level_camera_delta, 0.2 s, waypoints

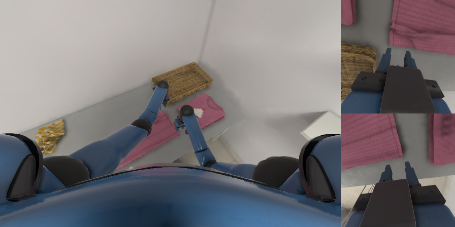R 64 763 320, -12 99 -3, 90 12 41, 36. L -68 769 508, -8 100 -5, -84 -9 -53, 36. Base. Head 0 60. Camera 1686, 0 87 50, 100 0 0

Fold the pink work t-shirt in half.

R492504498499492498500 L506500507499504500500
